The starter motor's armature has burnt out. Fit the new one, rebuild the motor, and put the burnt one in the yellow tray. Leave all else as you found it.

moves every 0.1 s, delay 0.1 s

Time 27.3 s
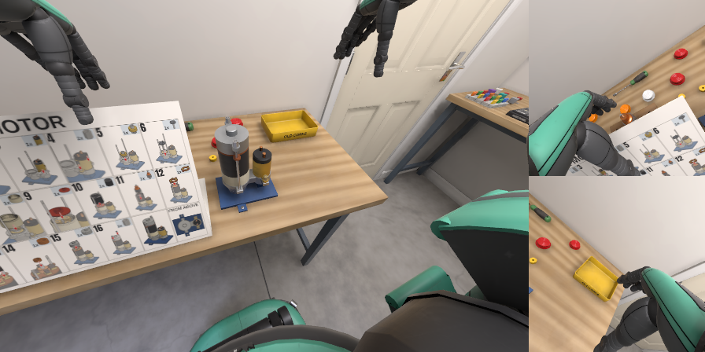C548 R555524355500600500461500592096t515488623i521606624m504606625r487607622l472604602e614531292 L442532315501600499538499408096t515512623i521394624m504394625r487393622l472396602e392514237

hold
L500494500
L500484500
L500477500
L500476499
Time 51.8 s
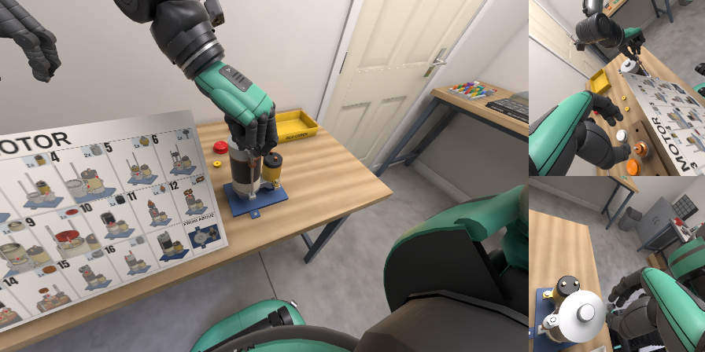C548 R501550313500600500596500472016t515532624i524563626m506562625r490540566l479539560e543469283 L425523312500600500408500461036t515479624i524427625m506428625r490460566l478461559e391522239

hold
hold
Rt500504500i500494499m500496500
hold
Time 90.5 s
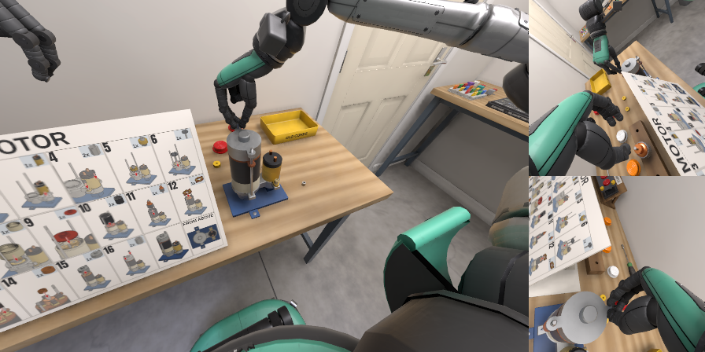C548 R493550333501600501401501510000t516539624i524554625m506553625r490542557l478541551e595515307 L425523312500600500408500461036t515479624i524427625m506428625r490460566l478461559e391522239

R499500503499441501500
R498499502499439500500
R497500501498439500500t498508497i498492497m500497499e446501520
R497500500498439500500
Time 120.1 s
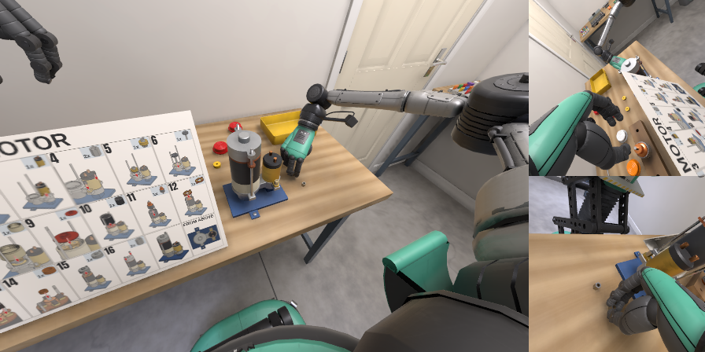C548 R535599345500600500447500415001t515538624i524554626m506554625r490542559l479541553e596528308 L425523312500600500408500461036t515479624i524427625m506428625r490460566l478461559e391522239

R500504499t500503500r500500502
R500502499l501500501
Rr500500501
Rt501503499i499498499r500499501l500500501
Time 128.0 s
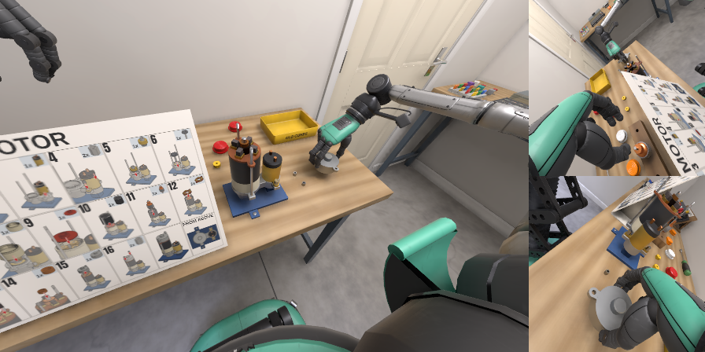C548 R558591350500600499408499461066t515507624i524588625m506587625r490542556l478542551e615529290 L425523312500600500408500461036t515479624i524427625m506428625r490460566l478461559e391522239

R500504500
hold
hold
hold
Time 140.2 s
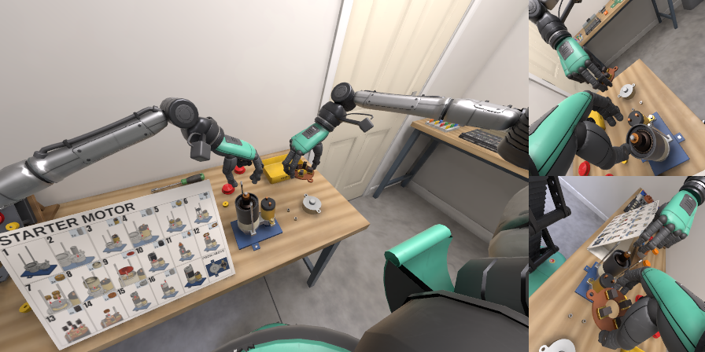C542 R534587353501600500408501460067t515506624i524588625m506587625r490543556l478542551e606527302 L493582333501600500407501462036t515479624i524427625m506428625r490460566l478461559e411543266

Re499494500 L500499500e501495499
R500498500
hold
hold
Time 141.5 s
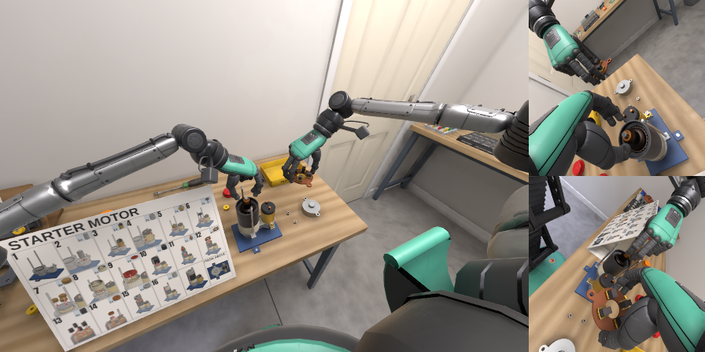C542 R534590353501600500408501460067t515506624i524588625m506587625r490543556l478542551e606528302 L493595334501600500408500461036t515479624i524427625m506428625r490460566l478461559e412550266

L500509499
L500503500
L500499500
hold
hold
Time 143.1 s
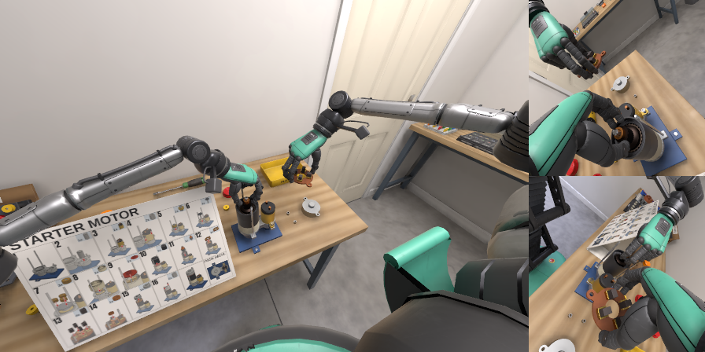C542 R534590353501600500408501460067t515506624i524588625m506587625r490543556l478542551e606528302 L493600334501600499408500460027t515474624i524432625m506433625r490460566l478461559e412551266

Lt500497500i500504500m501505500
Lt500497500i500504500m501505500
Lt500502500i500504500m500500499
Li500504500m500499499
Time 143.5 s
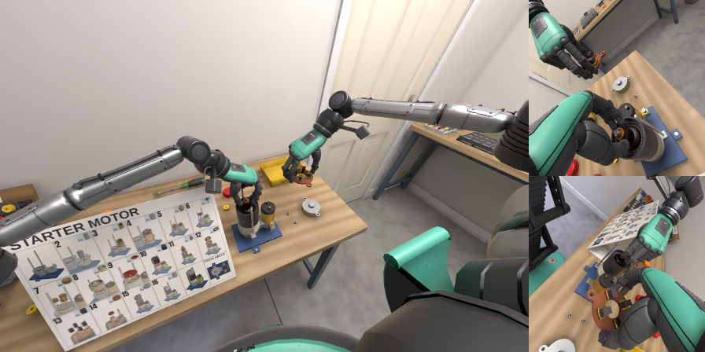C542 R534590353501600500408501460067t515506624i524588625m506587625r490543556l478542551e606528302 L493600334501600499408500461020t515473624i524438625m507437626r490460566l478461559e412551266

Li500505500
Li500505500
Lt500496500i500501500m500501500
Lt500495499i499500499r500499498l501499498
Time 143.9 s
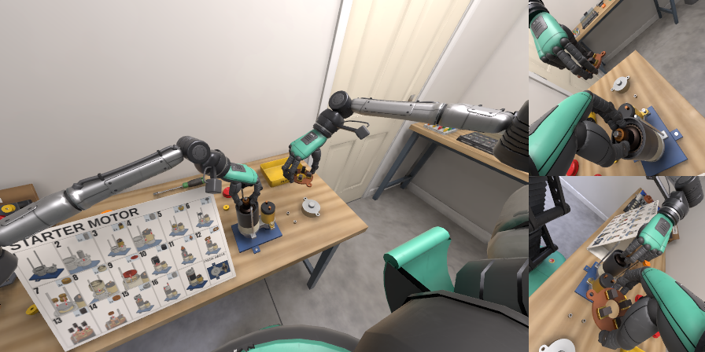C542 R534590353501600500408501460067t515506624i524588625m506587625r490543556l478542551e606528302 L493600334501600499408500461021t515474624i524441626m507436625r490460566l478461559e412551266

Rt499510500 Li499500499m500502500r500500497
Lt500496499i499503499m500503499r500500497l501500497
Lr500500497l500500498
Lr500499498l500499498
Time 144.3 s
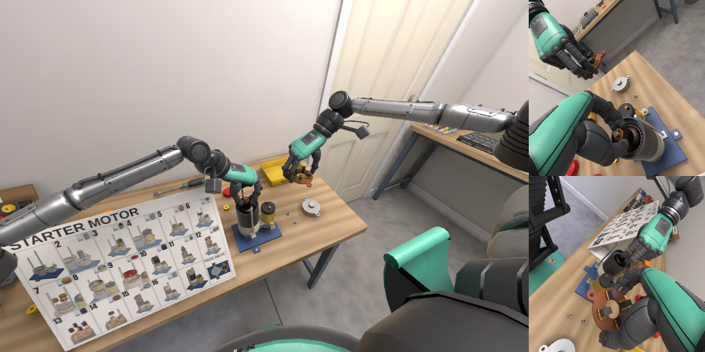C542 R534590353501600500408501460067t514506624i524588625m506588625r490543556l478542551e606528302 L493600334501600499408500461017t515472624i523441625m507438625r490460562l479461556e412551266

L500501500t500496499i500503499r500499498
Lt500495499l500499498
Rt502509500 Lt500494499m499502499r500499498
Lm499503499r500499498l500500498
Lr500499498
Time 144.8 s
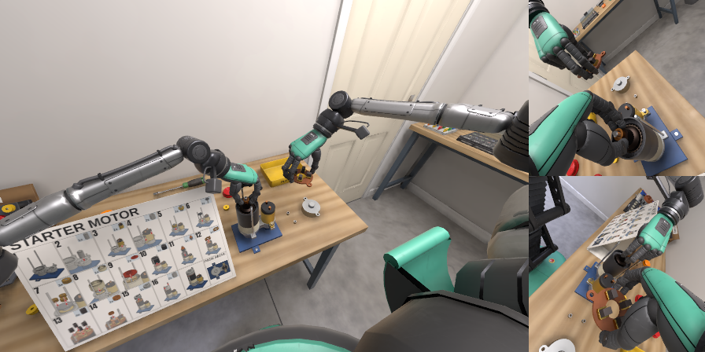C542 R534590353501600500408501460067t515506624i524588625m506587625r490543556l478542551e606528302 L493600334501600499408500461015t515470624i524442625m506438625r490458559l478459554e412551266

Lt501495499
Ll500499499
L500500500
hold
L500499500
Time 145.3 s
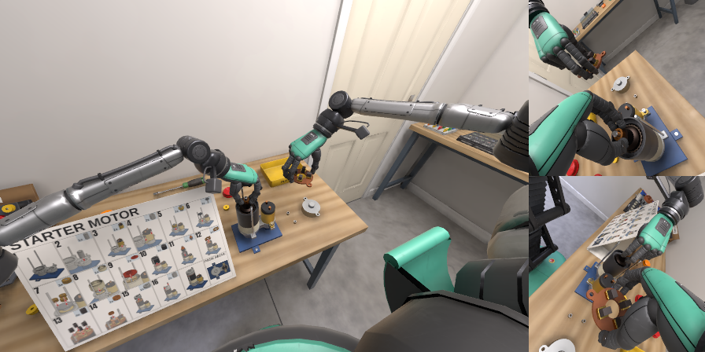C542 R534590353501600500408501460067t515506624i524588625m506587625r490543556l478542551e606528302 L493600334501600499408500461015t515470624i524442625m506438625r490458558l478459552e412551266

L500498500t500497500i500501500m500502500
L500497500l501501501
L500496500m500503499r500500501
L500494500e499494500
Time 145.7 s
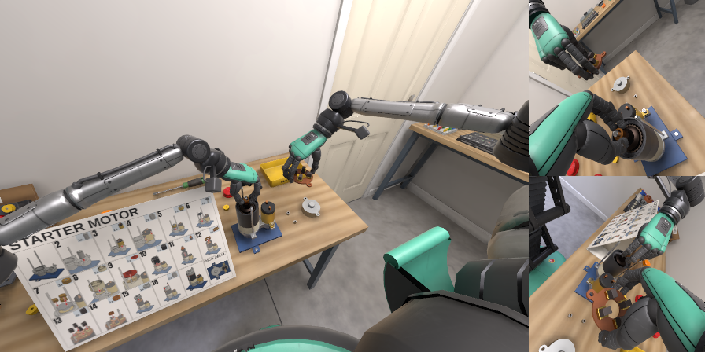C542 R534590353501600500408501460067t515506624i524588625m506587625r490543556l478542551e606528302 L493599334501600499408500461014t515469624i524443625m506438625r490458558l478459553e412551266

L499492499i500501500m500504499r500500501l500500501
Rt499510500 L499491499r500500501l500500501
L500492500
L500492500t500497499i500501500
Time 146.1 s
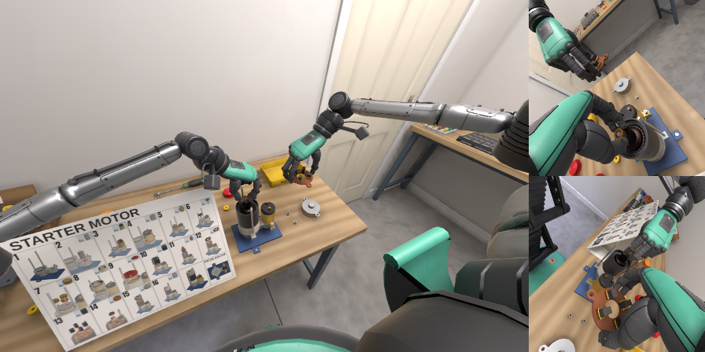C542 R534590353501600500408501460067t515506624i524588625m506587625r490543556l478542551e606528302 L493597334501600499408500461012t515469624i524443625m506439625r490458559l479459554e412550266

L500494500
hold
hold
L500499499
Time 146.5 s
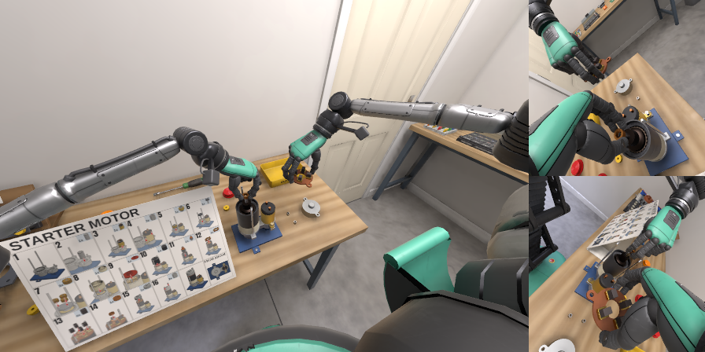C542 R534590353501600500408501460067t514506624i524588625m506587625r490543556l478542551e606528302 L493594334501600499408500461012t515469624i524444625m506439625r490458560l479459554e412549266

Rt501510500
L500499500t500496499i499501500m500503499
hold
L500498500
L498489503
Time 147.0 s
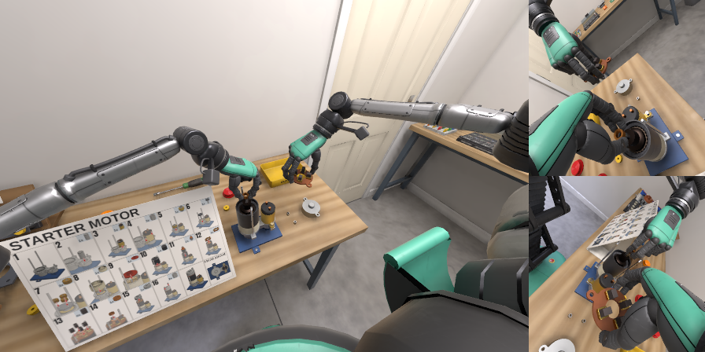C542 R534590353501600500408501460067t515506624i524588625m506587625r490543556l478542551e606528302 L493594334501600499408500461012t515469624i523444625m506440625r490458560l479459554e412549266

L494480508
L483484522500502500500
L472494534500504500500
L465500540500505500500
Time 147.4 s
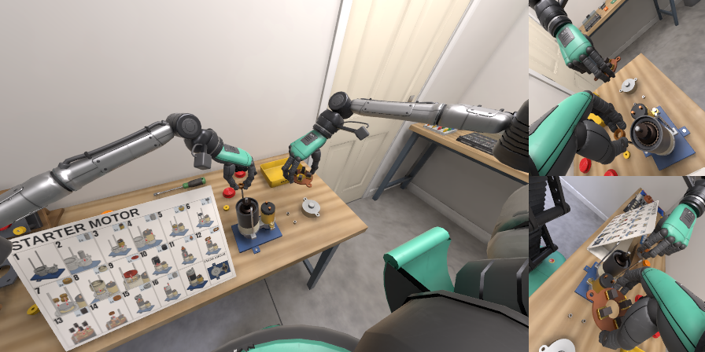C542 R534590353501600501408501460067t515506624i524588625m506587625r490543556l478542551e606528303 L486589343501600499407500463012t515469624i523444625m506440625r490458560l479459554e415547269

L460501538500505500500t499495499m500504498r499500499
L453503526500505501500t499494499i500502499l500500499e509495506
L448504512500506501500r500500498e498495499
Rt502510500 L445504498500506501500e486499491
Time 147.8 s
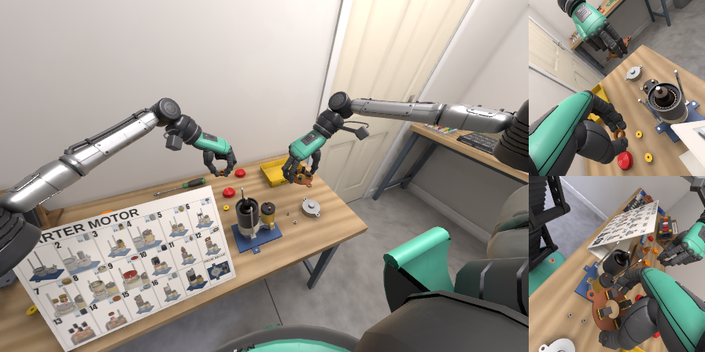C542 R534590353501600500408501460067t515506624i524588625m506587625r490543556l478542551e606528302 L470590353501600499405500470011t515469624i523444625m506440625r490458559l478459554e419546271

L445504487500505500500t500496499i501500500m500503499e477503486
L446506482500505500500r500500501e474504482
L447506481500506500500e476502481
L448506481500506500500t500495499i499502500m500504499
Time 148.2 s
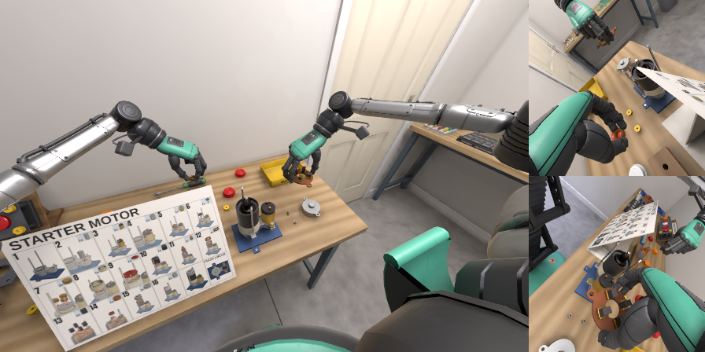C542 R534590353501600500408501460067t516506624i524588625m506587625r490543556l478542551e606528302 L448592349501600499402501478011t515469624i524444625m506440625r490458559l478459553e411546266

L448506481499506500500t500497499i499501500m500503499l501500501
L450509481499506501500
L455513483500505501500r500500501
L468522488500504500500t499496499m500504499
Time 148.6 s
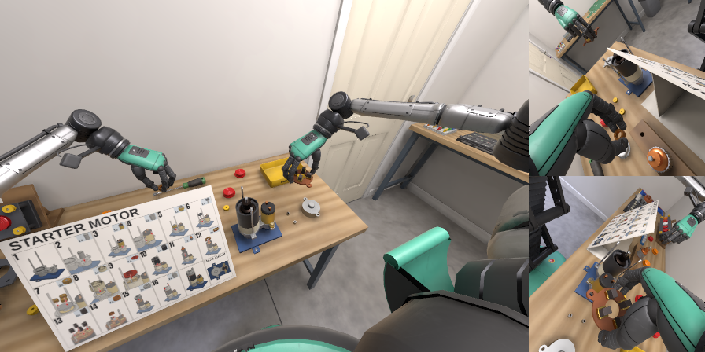C542 R534590353501600500408501460067t516506624i524588625m506587625r490543556l478542551e606528302 L424596340500600500401500487012t515469624i523445625m506440625r490458560l479460554e402548258

L481528493499504500500t499495499
Rt499510500 L492528497
L498525500t500495499
L501515501m500504498
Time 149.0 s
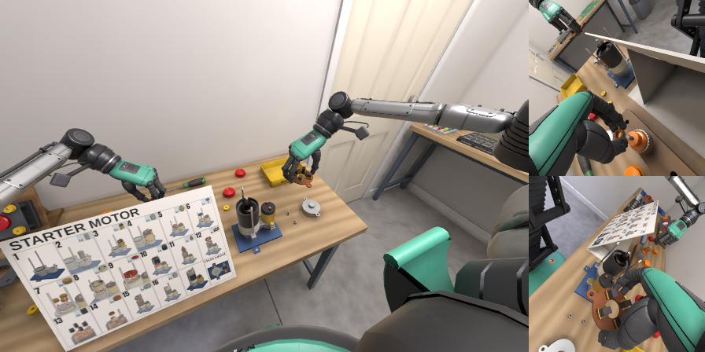C542 R534590353501600500408501460067t515506624i524588625m506587625r490543556l478542551e606528302 L418608338501600499400501491011t514469624i523445625m506440626r490458560l479460554e404552259

hold
L499499499
hold
L500500500
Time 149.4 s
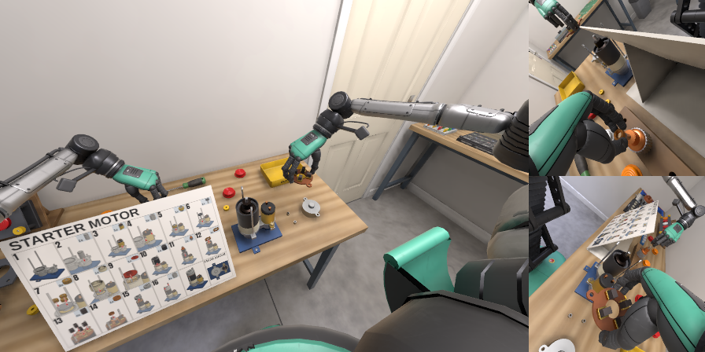C542 R534590353501600500408501460067t515506624i524588625m506587625r490543556l478542551e606528302 L418609338501600499400501491011t515469624i523445625m506440625r490458560l479460554e405553259

L502503501
L503506501
L502506500
L501506500
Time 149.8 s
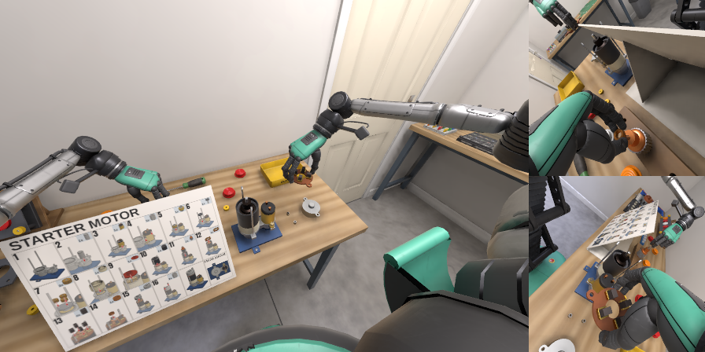C542 R534590353501600500408501460067t515506624i524588625m506587625r490543556l478542551e606528302 L419611338501600499400500491011t515469624i523445625m506440625r490458560l479460554e405554259

L500505500
L500504500
L500504500
L501505499
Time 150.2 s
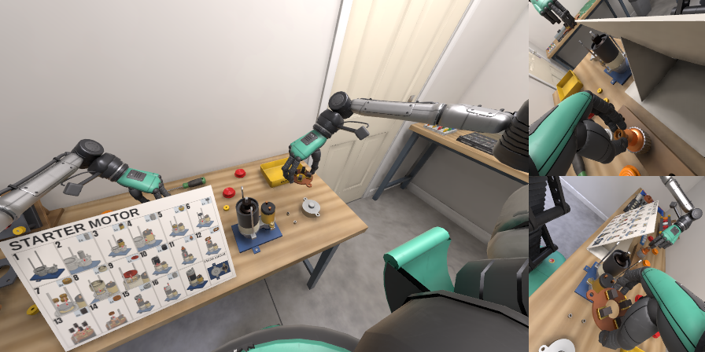C542 R534590353501600500408501460067t515506624i524588625m506587625r490543556l478542551e606528302 L419614339501600499400501491011t515469624i523445625m506440625r490458560l479460554e406555260

L501506499
L500507499
Rt501510500 L499507500
L499507500
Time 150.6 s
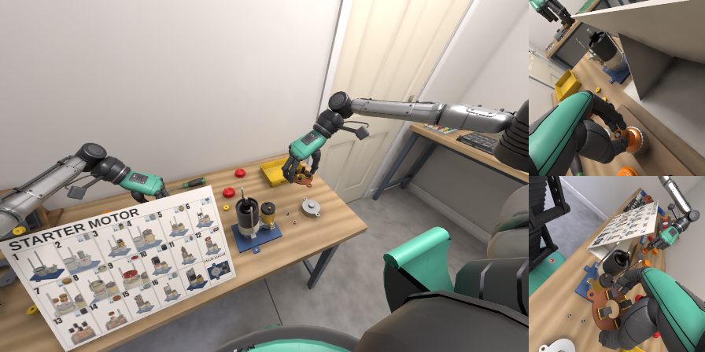C542 R534590353501600500408501460067t515506624i524588625m506587625r490543556l478542551e606528302 L420617339501600499400501491011t514469624i523445625m506440625r490458560l479460554e407556260

L500505499
hold
hold
Lt500497499m500502499
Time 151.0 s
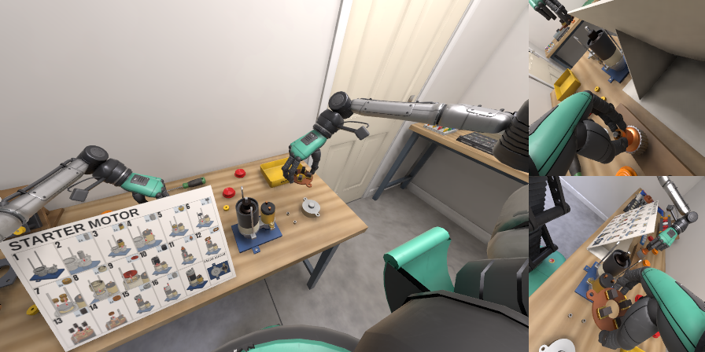C542 R534590353501600500408501460067t515506624i524588625m506587625r490543556l478542551e606528302 L420618339501600499400501491011t514469624i523445625m506440625r490458560l479460554e407556260

L499500499500499500500t501500500m500501500
Lt500501500i500499500m500499500
L499499500t500502500i500498500m500498500
L500494500t500502500i500497500m500498500e497494499
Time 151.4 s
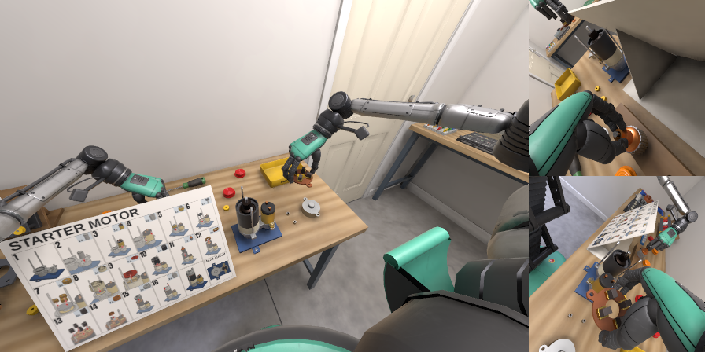C542 R534590353501600500408501460067t515506624i524588625m506587625r490543556l478542551e606528302 L419618339501600499401501490014t515470624i523444625m506438625r490458560l479460554e407556260

L500486500t500503500i500496500m500497500
L500476500t500508500i500487500m500492500r500500502l500500502
L502468499t500511500i500484500m500488500r500502503l500501504
L504459501t500508500r500501504l500501504
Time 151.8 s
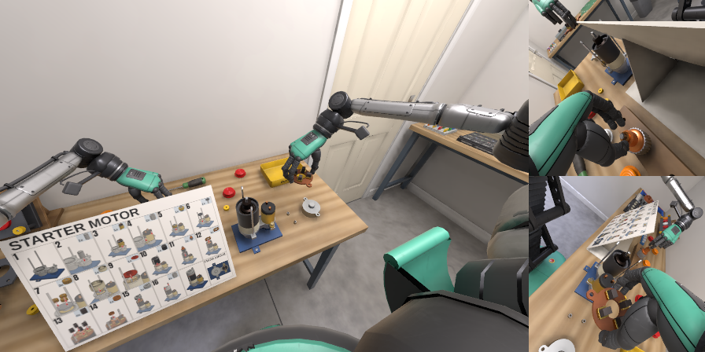C542 R534590353501600500408501460067t515506624i524588625m506587625r490543556l478542551e606528302 L420608339501600499401500490032t514478624i523432625m506430625r490459562l479460556e404552259

L511455503r500501503
L526464509500498500500t501501500
L540477514500495500500r500500502l500500501e507492510
L549487518500494500500e512494512
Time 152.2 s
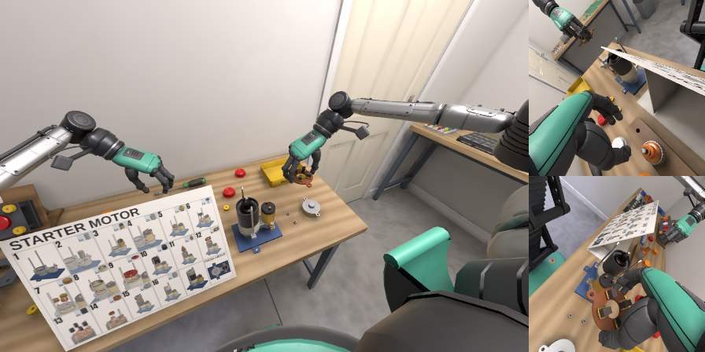C542 R534590353501600500408501460067t515506624i524588625m506587625r490543556l478542551e606528303 L430594342500600499401500487041t515482624i523426625m506425625r490460565l479461559e404547261

L552492519500494500500e516496514
L552494518501494500500e518498516
L551493517501494499500e519497515
L551493516501494499500
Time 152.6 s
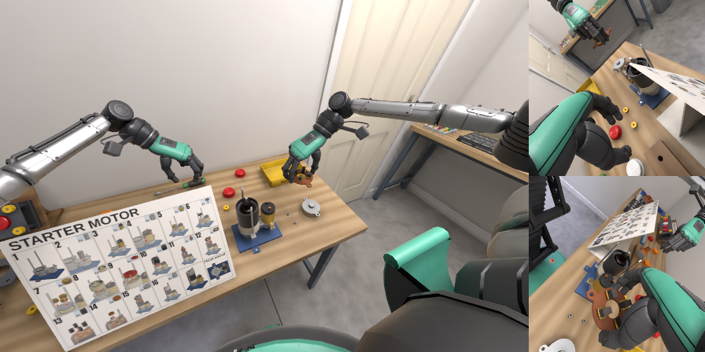C542 R534590353501600500408501460067t515506624i524588625m506587625r490543556l478542551e606528302 L451591350500600499402500478041t515482624i523426625m506425625r490460566l478461559e412546267

L551494513500495500500
L552495504500495500500
L552496493501494500500
L548498479501494499500
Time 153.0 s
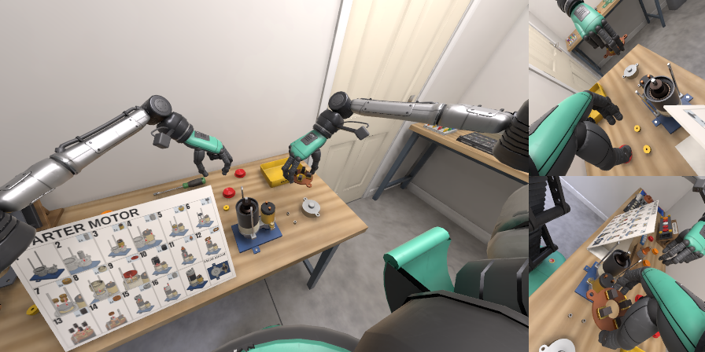C542 R534590353501600500408501460067t515506624i524588625m506587625r490543556l478542551e606528302 L473589352500600499405500470041t515482624i523426625m506425625r490460566l478461559e418545271

L542499469501494499500e485501491
L537501463500494499500e483499490
L534504463500495499500
L524515473500497500500
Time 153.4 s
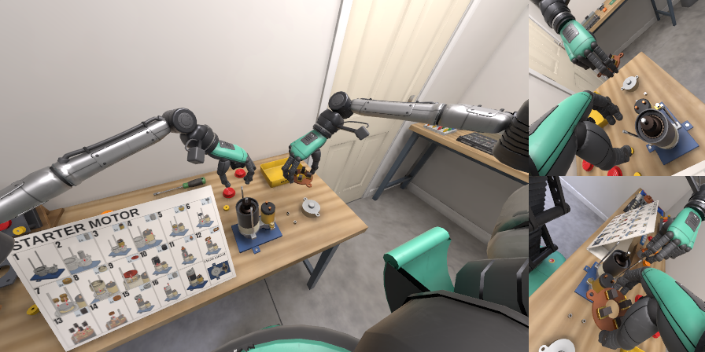C542 R534590353501600500408501460067t515506624i524588625m506587625r490543556l478542551e606528303 L490589338501600500407500462041t515482624i523426625m506425625r490460566l478461559e413546268

L512523486500498500500
L504526495
L500524498
L499520500
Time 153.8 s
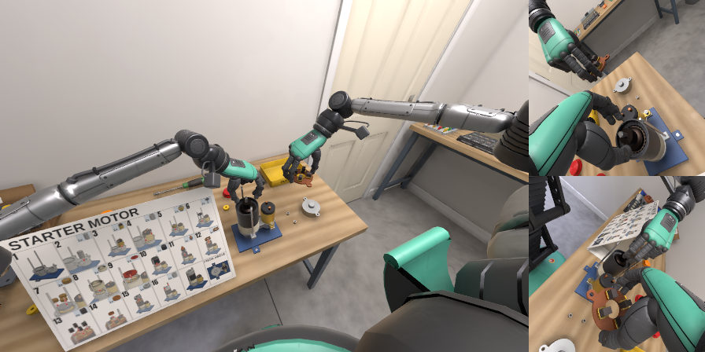C542 R534590353501600500408501460067t515506624i524588625m506587625r490543556l478542551e606528302 L493597334500600499408500460041t515482624i523426625m506425625r490460566l478461559e412549266

L499516500
L500509500
hold
hold
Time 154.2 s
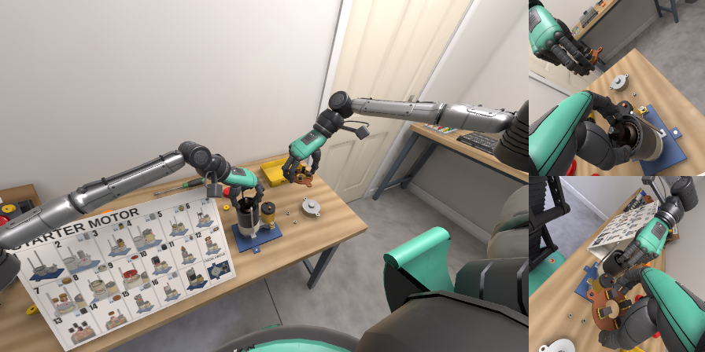C542 R534590353501600500408501460067t515506624i524588625m506587625r490543556l478542551e606528302 L493603334501600499408500460041t515482624i523426625m506425625r490460566l478461559e413553266

hold
L500499499500499500500t500495500i500503500m500505500
hold
L500499499500500500500t500495500i500503500m500505500
L500500500500501500500t500496500i500503500m500505500
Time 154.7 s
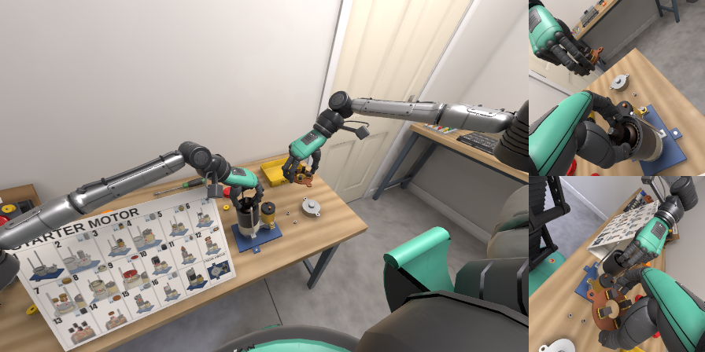C542 R534590353501600500408501460067t515506624i524588625m506587625r490543556l478542551e606528302 L493603334501600499408500460033t515477624i523429625m506430625r490460566l478461559e412553266

Lt500496500i500503500m500505500
Lt500496500i500503500m500505500
Lt500496500i500503500m500505500
Lt500501500i500503501m501500500
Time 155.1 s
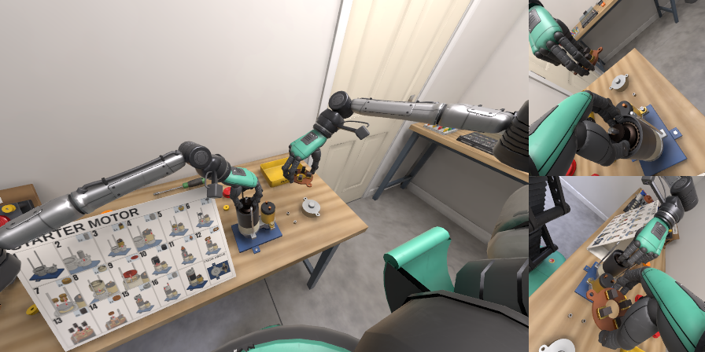C542 R534590353501600500408501460067t515506624i524588625m506587625r490543556l478542551e606528302 L493603334501600499408500460025t516474625i523433625m506435626r490460566l478461559e413553266

Li500503501
Li500504501m500499500
Li500506500
Li500507500
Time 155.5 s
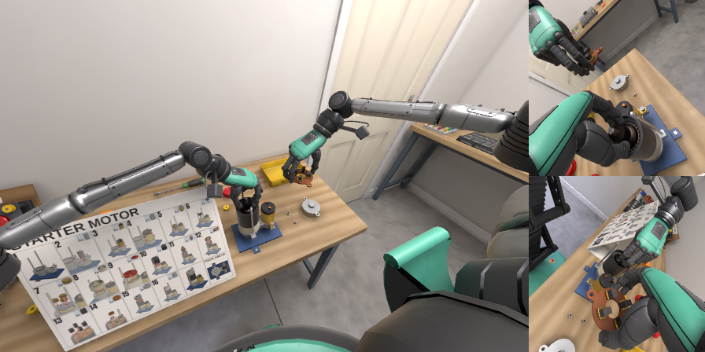C542 R534590353501600500408501460067t515506624i524588625m506587625r490543556l478542551e606528302 L493603334501600499408500461025t515475624i523436626m507434626r490460566l478461559e413553266

Lt500498500i500503499m500501500
Lt500489498i499505498m500505498r500500499l501500499
Lt501482496i499507497m500508497r500500497l501500497
Lt502482495i499509497
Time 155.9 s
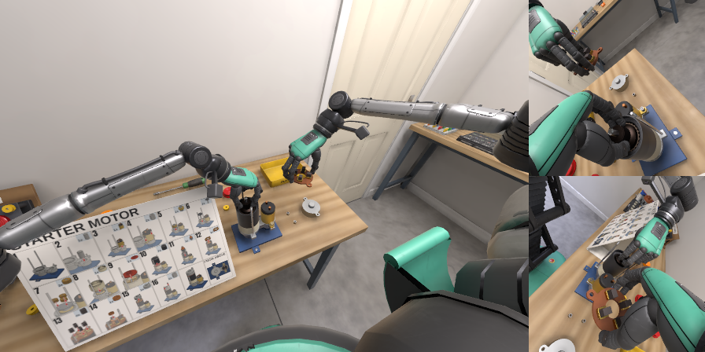C542 R534590353501600500408501460067t515506624i524588625m506587625r490543556l478542551e606528302 L493603334501600499408500461021t515473624i524438626m507436625r490460565l479461558e413553266

Lt502481494i498510496m499508496r500500497l501500497
Lt502481494i498511496m499509496r500500497l500500498
L500498500l500500498
L500496500m500508497r500500497l500500498
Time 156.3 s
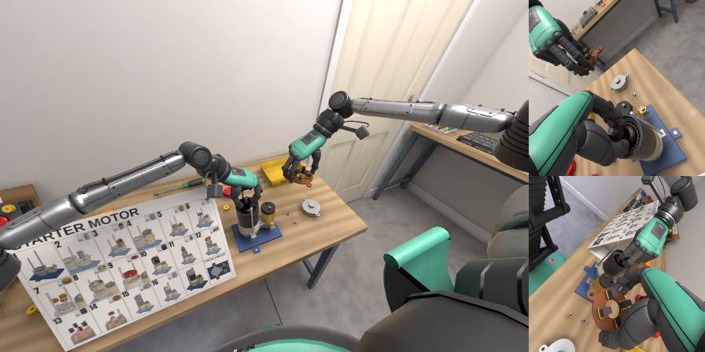C542 R534590353501600500408501460067t515506624i524588625m506587625r490543556l478542551e606528302 L493603334501600499408500461020t515472624i524439625m506436625r490460561l479460555e413553266

L500492500
L500486500t503479493i498512496m500510496r500499497l500499498e498491501
L500480499t503476492i497513495m500512495l500499498e497487501
L500473499t503474490i497514494m499513494
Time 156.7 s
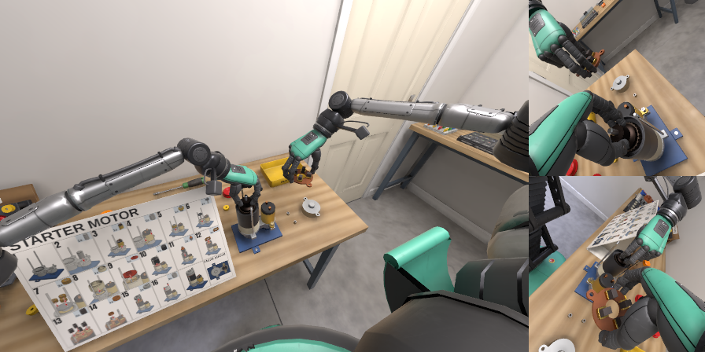C542 R534590353501600500408501460067t515506624i524588625m506587625r490543556l478542551e606528302 L493599334501600499408500461019t515472624i525439625m506436625r491459558l479460552e412550266

L500469499i497514495r499499498l500499499
L501468499l500499499
L500468500r499499499
L500464500
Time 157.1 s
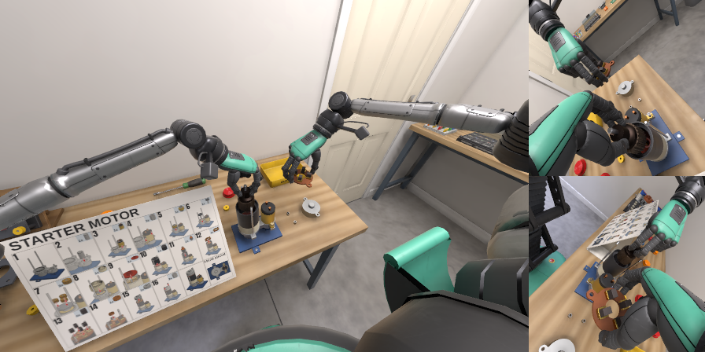C542 R534590353501600500408501460067t515506624i524588625m506587625r490543556l478542551e606528302 L493587334501600499408500461018t515471624i524439625m505436625r490458556l478458551e412545267

L497461502
L484468511500501500500
L467479522500503500500
L456488530500505500500e502495501
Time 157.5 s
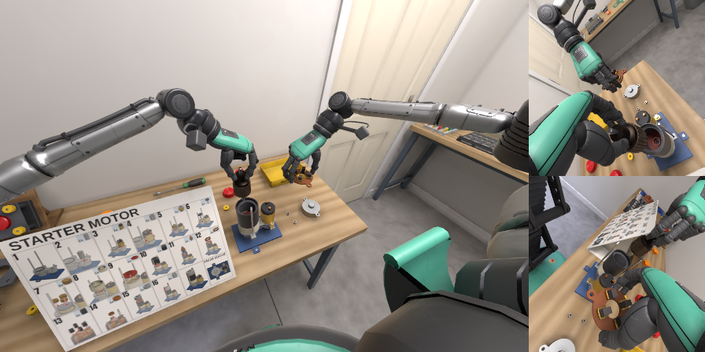C542 R534590353501600500408501460067t515506624i524588625m506587625r490543556l478542551e606528302 L486575339501600499407500462018t515471624i524439625m505436625r490458556l478458551e412541268

L453495531500506500500e506496504
L451500527500507501500e508497505
L449504521500507501500e506497503
L448509509500507500500
